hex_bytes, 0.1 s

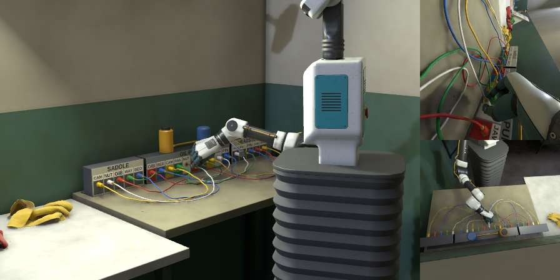R -61 568 2299, -47 73 50, -74 -1 -68, 2, tips 15 35 124, 15 59 126, 7 45 66, -10 42 59, -22 40 54. Base. Camera 1442, 0 20 98, 100 1 0

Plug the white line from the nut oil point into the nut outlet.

7EF7FF80B801815800FF2800800800800800800800800800800800800800800800800800800
